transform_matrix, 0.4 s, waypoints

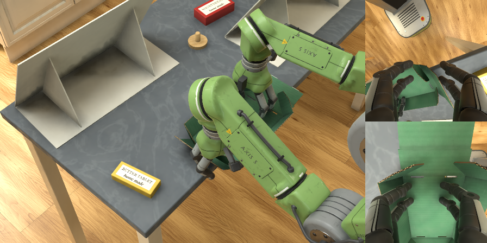R 480 -75 17, 0 0 -100, -100 0 0, 56, tips 19 -36 146, 18 36 147, -18 36 147, -18 -36 147. L 399 139 74, 0 -16 -99, 50 85 -14, 53, tips 18 35 147, 18 -34 146, -18 -35 146, -18 35 147. Base. Camera 32 656 1008, 43 -46 -78, -75 -66 -3
right matrix: -0.001 -1.000 0.003 0.480 -1.000 0.001 0.003 -0.075 -0.003 -0.003 -1.000 0.017; gripper: 0.056; thumb: 0.019 -0.036 0.146; index: 0.018 0.036 0.147; middle: -0.018 0.036 0.147; ring: -0.018 -0.036 0.147
left matrix: -0.866 0.501 -0.001 0.399 0.495 0.855 -0.155 0.139 -0.077 -0.135 -0.988 0.074; gripper: 0.053; thumb: 0.018 0.035 0.147; index: 0.018 -0.034 0.146; middle: -0.018 -0.035 0.146; ring: -0.018 0.035 0.147
base: 0.000 0.000 0.000

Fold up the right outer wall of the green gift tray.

right matrix: -0.003 -1.000 -0.001 0.477 -1.000 0.003 0.006 -0.076 -0.006 0.001 -1.000 0.009; gripper: 0.063; thumb: 0.019 -0.037 0.147; index: 0.018 0.043 0.148; middle: -0.018 0.035 0.147; ring: -0.018 -0.036 0.148
left matrix: -0.865 0.502 -0.003 0.417 0.496 0.853 -0.159 0.086 -0.078 -0.139 -0.987 0.097; gripper: 0.054; index: 0.018 -0.035 0.147
